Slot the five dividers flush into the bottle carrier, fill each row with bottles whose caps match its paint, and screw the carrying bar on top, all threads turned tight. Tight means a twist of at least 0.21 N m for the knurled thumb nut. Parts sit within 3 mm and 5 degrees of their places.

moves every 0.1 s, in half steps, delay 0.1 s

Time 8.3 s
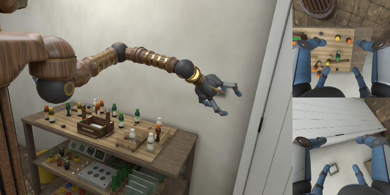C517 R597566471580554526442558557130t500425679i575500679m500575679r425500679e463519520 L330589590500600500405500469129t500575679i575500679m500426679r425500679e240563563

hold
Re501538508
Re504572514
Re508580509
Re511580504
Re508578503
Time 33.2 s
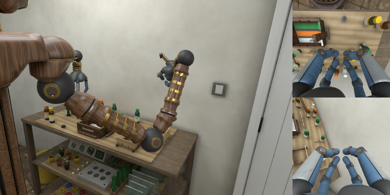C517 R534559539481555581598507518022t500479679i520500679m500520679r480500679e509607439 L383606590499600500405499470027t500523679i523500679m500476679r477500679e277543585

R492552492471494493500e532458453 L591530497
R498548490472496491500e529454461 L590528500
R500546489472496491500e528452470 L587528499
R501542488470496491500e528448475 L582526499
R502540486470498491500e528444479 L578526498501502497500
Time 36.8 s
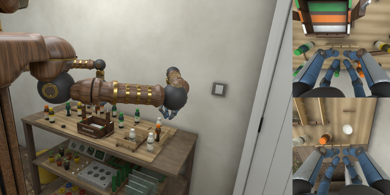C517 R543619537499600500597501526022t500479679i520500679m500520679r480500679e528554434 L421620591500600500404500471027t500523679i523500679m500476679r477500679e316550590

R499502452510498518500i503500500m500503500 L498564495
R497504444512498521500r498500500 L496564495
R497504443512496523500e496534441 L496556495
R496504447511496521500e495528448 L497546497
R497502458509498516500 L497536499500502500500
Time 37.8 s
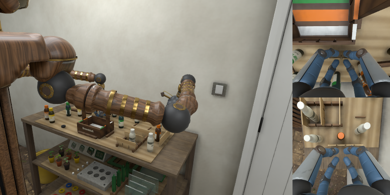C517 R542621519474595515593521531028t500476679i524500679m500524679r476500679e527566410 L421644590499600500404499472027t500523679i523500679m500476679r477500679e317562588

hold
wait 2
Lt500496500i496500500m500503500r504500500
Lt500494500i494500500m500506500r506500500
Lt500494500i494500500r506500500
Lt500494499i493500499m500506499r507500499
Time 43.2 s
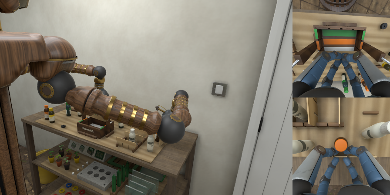C517 R535645522474596514593521531028t500476679i524500679m500524679r476500679e524579412 L423625559492600504406493467003t500511677i511501677m499488677r488499678e329551588

hold
hold
L496500500496502495500
L494504501494502492500
L492510501495500493500t499482488i476493483m506522485r526512481
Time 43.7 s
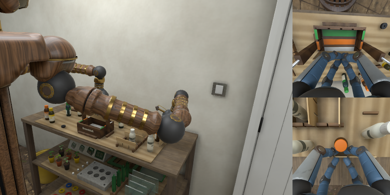C517 R535645522474595514593521531028t500476679i524500679m500524679r476500679e524579412 L423625558493600503405494468003t500511677i511501677m499488677r488499678e328551588

L496512500
L498512501t499482487
L497510499t499482487
L497510499t499482487m507522485r526513481
L497510499t499482488
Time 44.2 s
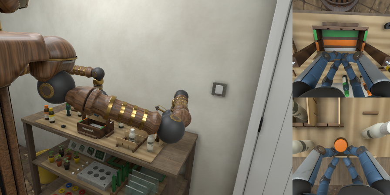C517 R535645522474595514593521531028t500476679i524500679m500524679r476500679e524579412 L422629559495600501405496468004t500511677i511501677m499488677r488499678e325554589

Lt499481488
Lt499481488i476492483
Lt499481488
Lt499481487
L497502499t499481487
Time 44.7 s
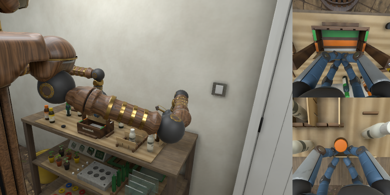C517 R535645522474596514593521531028t500476679i524500679m500524679r476500679e524579412 L422630559495600501405496468003t500511677i511501677m499488677r488499678e325555588

L497518499t499481487r526514481
L497534499t499481488
L497538499t498481488m507521486
L496534500t498481488e503526497
L496532500t498481487i476491483e505526496
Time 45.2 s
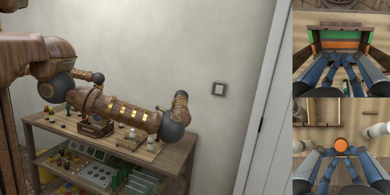C517 R535645522474596514593521531028t500476679i524500679m500524679r476500679e524579412 L422638559495600501405496468003t500511677i511501677m499488677r488499678e326558588

L497528497t498481487e505522496
L497516499t498481487
L497504499t498481488
Lt498481487m508521486
Lt498481487
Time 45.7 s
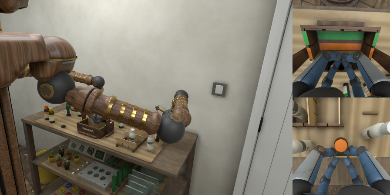C517 R535645522474596514593521531028t500476679i524500679m500524679r476500679e524579412 L422642559495600501405496469003t500511677i511501677m499488677r488499678e325562588

Rt500503500i497500500m500497500r503500500 Lt499486491i481493488m504516490r522507486
Rt500505500i495500500m500495500r505500500 Lt500495497i493497496m502506497r507504496
Rt500505500i495500500m500495500r505500500 Lt500501500i501500500m500499500r499500500
Rt500505500i495500500m500494500r505500500 Lt500501500i501500500m500499500
Rt500505500i495500500m500494500r505500500 Lt500501500i502499500m501498500r499501500
Rt500505500i494500500m500494500r505500500 Lt500502499i502499499m501498499r498501499
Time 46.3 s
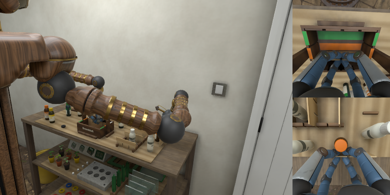C517 R535645522474596514593521531015t500483679i518500679m500518679r482500679e524579412 L422642559495600501405496468008t500514678i513502678m498486678r486498678e325562588

Rt500501500i494500500r506500500 Lt500506500i506499500m501494500r494501500
Rt500502499i498500499m500497498r502500499 Lt500508500i508499500m501492500r492502500
Rt500509495i488501493m501487492r512500493 Lt500506501i507499501m501494501r494501501
Rt500516490i479501485m501477485r521499485 Lm500497502
R497494499t500520488i473501481m501472481r527499481 L497496499
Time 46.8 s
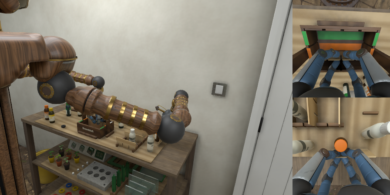C517 R535645522474596514593521531006t500487678i512499678m499512678r487501678e524579412 L422643559495600501405496468024t500522678i521500678m500478678r478500678e325562588

R499482498r525498482 L497478499m500500501
R501470497t500517489i476503483 L496454500i500500501
R501462497m502474482r525497483 L492432501
R501456497501496497500e507478506 L488416503
R499442498502488495500e510466509 L477408512
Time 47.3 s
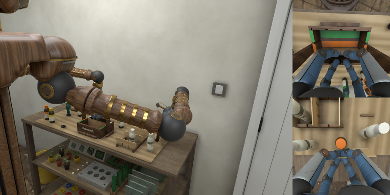C517 R536639522474596514593521531003t500488677i511499677m499511678r488501677e524577412 L421631559496600501405496468025t500522679i522500679m500478679r478500679e325557588

R497428499504480494500e512456508 L464406518499500498500
R492412501503474492500 L448410525
R486404502503470492500 L435420531
R469412505505468491500i476504484r525496483 L425434537497500499500
R451428508505468491500e507460516 L418446543e415484496
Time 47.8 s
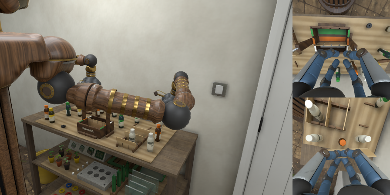C517 R534617522478597512584513552003t500488677i511499677m499511678r488501677e527564412 L409607566497600501405498469025t500522679i522500679m500478679r478500679e311543590

R428448514503468492500e506468524 L411454546500500500500e409490492
R412464519503468492500e504480529 L409462547500500500500
R404474520503468492500i476505484m503474483r525495483e503488536 L407468547
R402476521501468493500e502488540 L409470547
R400480520501470493500e501488548 L413486545500500500500
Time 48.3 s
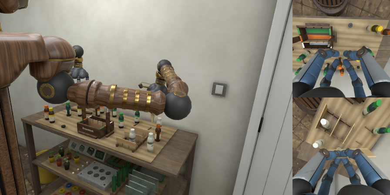C517 R513605527484598509565504576003t500488677i511499677m499511678r488501677e529557417 L384596579499600501405499469025t500522679i522500679m500478679r478500679e284539587

R398480521502470495500e500486555 L420508542
R399478523502470495500i476505483r525494483e499488557 L437536530500500500500
R400478522501470493500e497482567 L458558519
R401480519499468494500e495482568 L478560510500500500500
R401480519500468496500e491482574 L491550504
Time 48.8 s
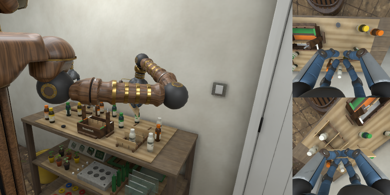C517 R485600533489599506539499592003t500488678i511499677m499511678r488501677e529552431 L367604588500600500405500469025t500522679i522500679m500478679r478500679e265545580

R401478519500470496500e489480575 L497526499
R401480519500470496500i476506484r525493483e482484584
R401478519500468496500e479476586
R401480519500468496500
R401480519499470494500
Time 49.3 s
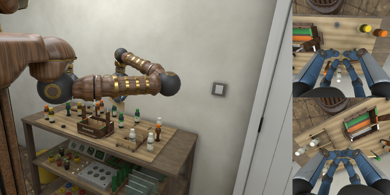C517 R457594539494600503509497600003t500488678i511499677m499511678r488501677e525545453 L367609588499600500405499469025t500522679i522500679m500478679r478500679e264549579

R401480519498470495500
R400480520498468496500i476507483m504475482r525492482e455474592
R403482519498470496500
R417492515498472496500
R435506511498474496500
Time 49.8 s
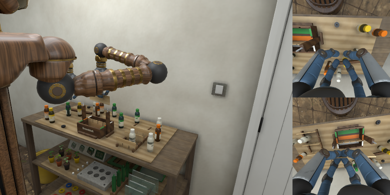C517 R430589545499600500480500598003t500488678i511499677m499511678r488501677e513537479 L366609588499600500405500469025t500522679i522500679m500478679r478500679e264549579

R457532506
R477558502501496502500
R491580500e500548504
R498594496i477508484m505475483r525491483e503550497 Le503502501
R500594496
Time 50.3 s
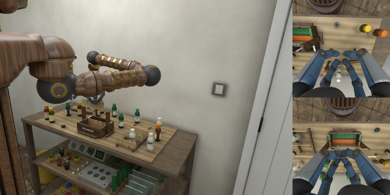C517 R421605547500600499471501596003t500488678i511499677m499511678r488501677e506544488 L367609588500600500405500469025t500522679i522500679m500478679r478500679e264549579

R501588497t499518488
R501570497502500499500
R501550497
R500524496
R502506495t499518488i477509483r525490482
